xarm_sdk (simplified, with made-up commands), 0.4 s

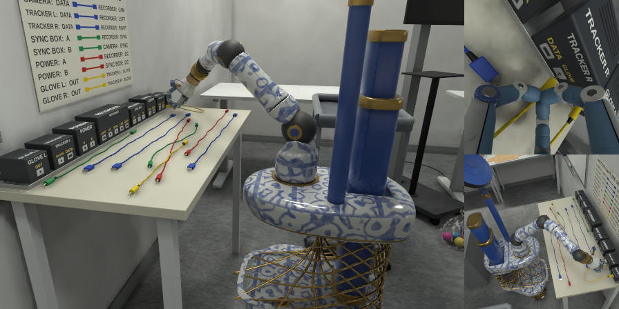R 630 -367 832, 65 -2 -76, 35 -88 33, 1, tips 0 -9 134, 5 3 131, -8 7 134. Base. Camera 74 1070 1156, 18 -92 -35, -98 -19 1
arm.set_servo_cartesian([630.3, -367.0, 832.1, 156.6, -34.4, 35.3])
arm.set_gripper_position(5)
arm.move_thumb(0.0, -9.1, 133.6)
arm.move_index(4.9, 3.3, 130.8)
arm.move_middle(-8.1, 6.5, 133.8)
base.move(0.0, 0.0, 0.0)

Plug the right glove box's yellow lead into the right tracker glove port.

arm.set_servo_cartesian([638.1, -369.4, 830.7, 156.4, -34.6, 35.5])
arm.set_gripper_position(0)
arm.move_thumb(0.0, -3.0, 129.5)
arm.move_index(0.9, 1.2, 128.5)
arm.move_middle(-0.2, 0.5, 127.6)
base.move(0.1, 0.0, 0.0)
